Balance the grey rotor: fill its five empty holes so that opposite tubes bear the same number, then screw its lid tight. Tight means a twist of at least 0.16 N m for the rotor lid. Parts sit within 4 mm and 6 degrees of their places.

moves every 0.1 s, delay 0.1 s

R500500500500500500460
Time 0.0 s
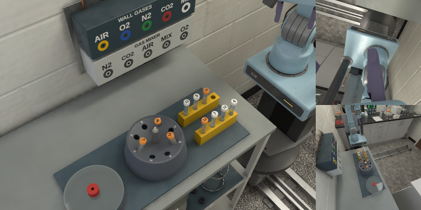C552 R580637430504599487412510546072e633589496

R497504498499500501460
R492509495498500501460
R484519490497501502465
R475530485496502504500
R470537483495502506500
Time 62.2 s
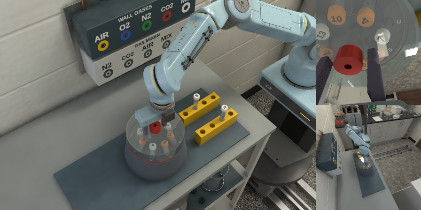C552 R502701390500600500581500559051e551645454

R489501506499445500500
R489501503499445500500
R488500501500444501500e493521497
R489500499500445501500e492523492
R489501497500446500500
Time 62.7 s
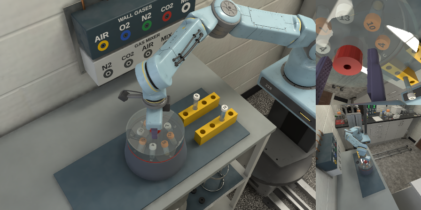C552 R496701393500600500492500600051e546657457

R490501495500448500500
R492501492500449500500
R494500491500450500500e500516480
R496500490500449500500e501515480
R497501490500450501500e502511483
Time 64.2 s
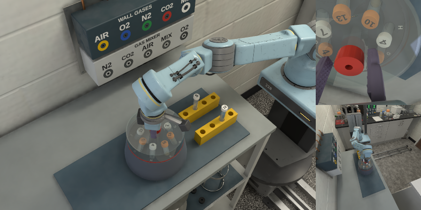C552 R497701380500600500498500400051e545678439

R511500506500442500500e496515509
R510500507500443500500
R507500507499450500500
R504500508499460500500e496502512
R503500505500474500500e498499510
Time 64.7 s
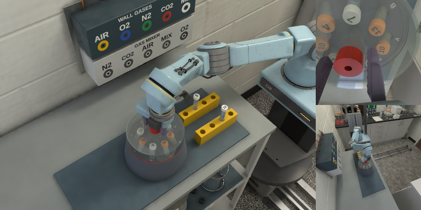C552 R502701383500600500585500447051e543685444

R502499502500490500500
hold
R499501500
hold
hold
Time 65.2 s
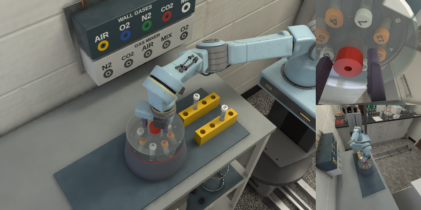C552 R503701385500600500595500469051e542685447

R499500500
R497499501
R496499501e500496499
R495499501500500500460e501495501
R496500501500500500460
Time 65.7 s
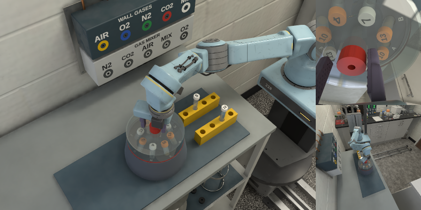C552 R501701385501600500595499469051e542684446

R499500501500500500460
R500499500500500501460
R500500500500500500490
R500499500500500500490
R500499500500500500490
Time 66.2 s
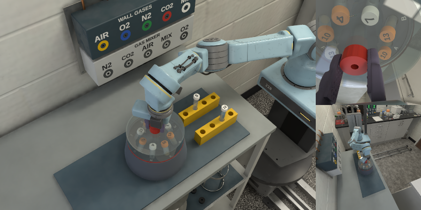C552 R501701385500600500595500469032e542683446

R500499498500510500500
R499499497500525500500
R497499495500539500500
R495499495500549500500
R493499495500556500500e503483495
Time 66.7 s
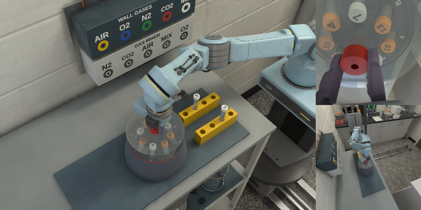C552 R500701383500600500573500432032e543680446

R492499496500556499500e504485493
R492499498500557499500e503484492
R491499500501556500500e505485494
R491499502501557500500e505486496
R492499503501556500500e504487497
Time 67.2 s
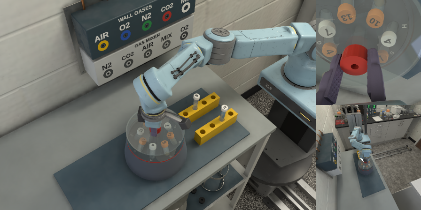C552 R496701382500600500475500403032e545672444

R493499505501557500500e503488499
R494499506501556499500e503489500
R495499507500555499500e502489503
R497499508500554499500e501487505
R499499508500554499500e501486507
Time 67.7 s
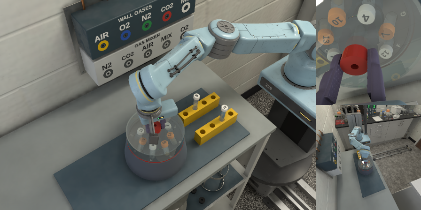C552 R493701385499600500403499475032e546666445

R500499508500553499500e501487508
R502499508500554499500e501487509
R503498507500555499500e503485509
R505498506500554499500e503484507
R506498505500553499500
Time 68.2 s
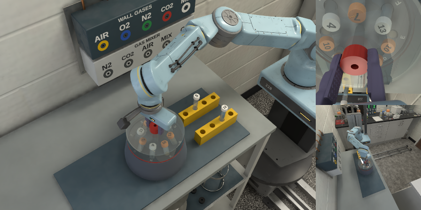C552 R494701389499600500428499569032e547658450

R507498503500554499500
R508498502500554499500
R508498500500553499500
R507498498500551499500e509485498
R507498497500549499500e507489498
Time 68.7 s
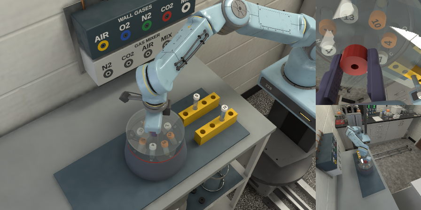C552 R497701390500600500520500598032e550648452

R506498496500547499500e505493498
R505498495500547499500e504496498
R505498494500545499500e502499498
R503498494500540499500e501500497
R502498495500529499500e501501497
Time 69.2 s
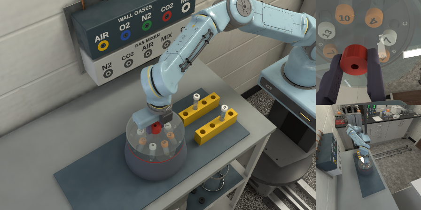C552 R500701388500600500588500548032e553644451

R501498497500514500500e500501498
hold
hold
R500498499500499500510
R500498499500499500508
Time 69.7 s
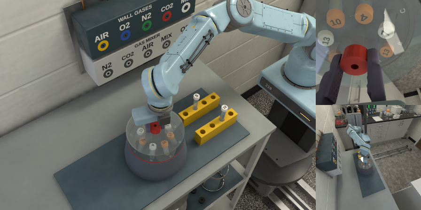C552 R501701388500600500595500530032e553645450

hold
hold
R500500500500499500511
R503500501
R507500503500498500500
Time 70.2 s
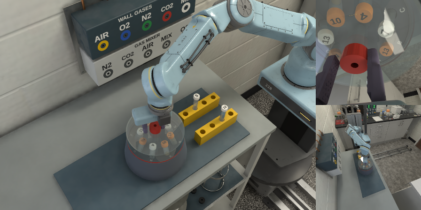C552 R501701388500600500595500530045e553645450

R505500505500487500500
R500500507500472500500
R495501507500458500500
R492500508500448500500e489518511
R490500507500446500500e488522509
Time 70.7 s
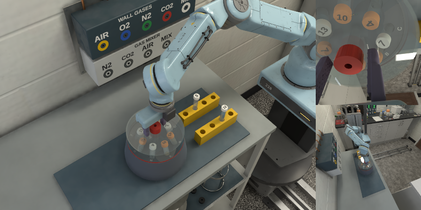C552 R501701391500600500570500571051e551645455

R489500506500446500500e489521505
R489500503500445500500e491521500
R489501500500445500500e492522496
R489501498500446500500e494521491
R490500496500447500500e496520487
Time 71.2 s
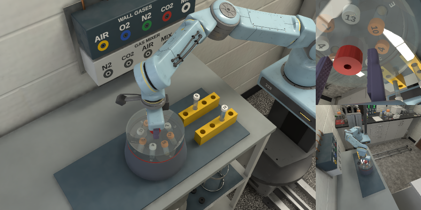C552 R495701392500600500476500597051e546657456

R491500494500448500500e498518485
R492501492500448500500e500515483
R494501491500448500500e500515481
R495501490500448500500e502514479
R497501489500448500500e504512480
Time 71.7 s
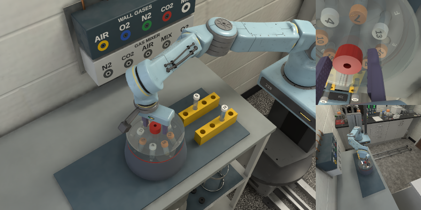C552 R491701389500600500406500535051e545666448

R500500488500448501500e503510483
R502500489500448501500
R504501490500446500500
R507500489500444500500
R509500491500443500500e501510497
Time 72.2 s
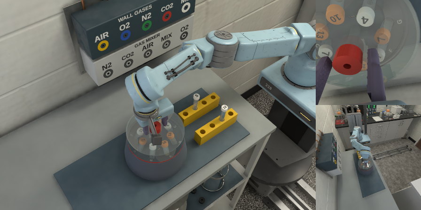C552 R492701383500600500420500440051e546671440

R510500494500443500500e499513501
R511500496499442500500e496514503
R512500497499443500500e496513505
R512500501500443501500e495515507
R512500503500444501500e495515508
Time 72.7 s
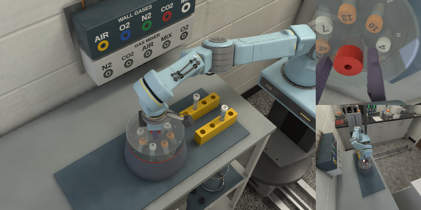C552 R498701380500600500514500401051e545677440

R511500506500443500500e496515510
R509500507500444500500e496513508
R506501508500452500500e496507510
R504500507499462500500e496501512
R503500505499478500500
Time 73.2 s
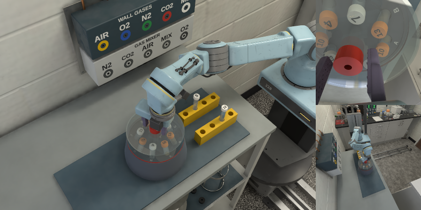C552 R502701383500600500590500457051e543684445

R501500502500492500500
hold
hold
R496500501
R493500501500500500460
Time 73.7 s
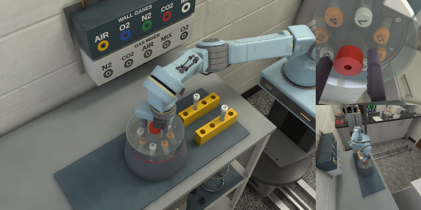C552 R502701384500600500595500469051e542684447

R495500501500500500460
R499500500500500500460
R500500501500500500462
hold
hold
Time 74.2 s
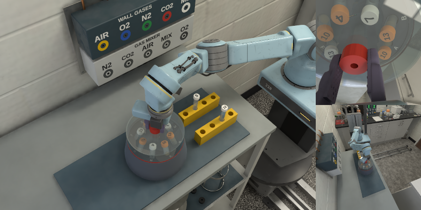C552 R501701385500600500595500469033e542684446

R500499499500503500500
R500499498500515500500e500489503
R498499496500529500500
R497499495500543499500e502485497
R495499494500552499500e503485494
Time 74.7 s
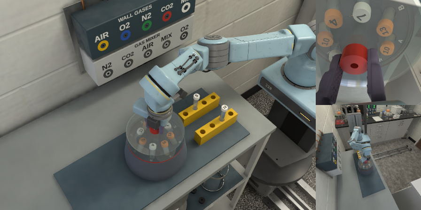C552 R500701384500600500582500442033e543681447

R494500495500556500500e503484495
R493500496500558500500e504484496
R492500498500557500500e503485493
R492500500500556499500e504487495
R492500502500556499500e503488496
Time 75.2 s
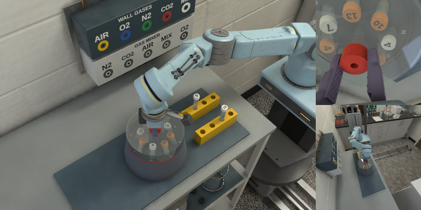C552 R496701382500600500490500401032e544673444

R493500503501557500500e504487498
R494499504501557500500e503489500
R495499505500556500500
R496499506500555500500
R498499507500554499500
